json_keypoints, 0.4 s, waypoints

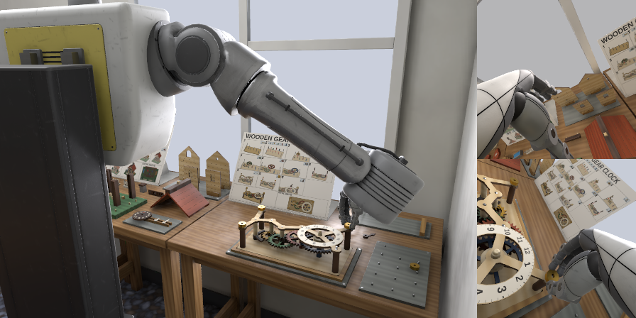R 489 -499 98, -2 1 -100, 85 53 -1, 16, tips 16 35 133, 26 68 135, 7 66 135, -11 43 65. L 648 202 370, 0 0 -100, -100 0 0, 104, tips 9 10 133, 25 -112 135, 6 -113 135, -11 -113 131. Base. Camera -565 -524 607, 90 32 -29, 33 -94 -2
{"right": {"points": [491.9, -499.5, 217.6, 474.3, -508.4, 97.9, 504.6, -489.3, 97.3], "thumb": [16.1, 35.0, 133.4], "index": [25.6, 68.1, 134.9], "middle": [6.9, 65.9, 135.4], "ring": [-10.7, 43.4, 64.8]}, "left": {"points": [648.5, 201.5, 490.2, 586.4, 201.5, 370.3, 710.1, 201.6, 370.0], "thumb": [8.8, 9.9, 133.1], "index": [24.9, -112.5, 134.8], "middle": [6.5, -112.5, 135.3], "ring": [-11.4, -113.2, 131.3]}, "base": [0.0, 0.0, 0.000]}

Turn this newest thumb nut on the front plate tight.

{"right": {"points": [490.7, -498.0, 216.3, 480.9, -493.2, 96.4, 499.8, -500.8, 96.2], "thumb": [17.0, 51.2, 128.4], "index": [24.1, 58.5, 132.4], "middle": [5.9, 56.2, 131.3], "ring": [-10.7, 44.9, 61.3]}, "left": {"points": [649.3, 200.7, 489.8, 587.3, 200.8, 369.8, 711.0, 200.9, 369.7]}, "base": [0.0, -0.1, -0.001]}
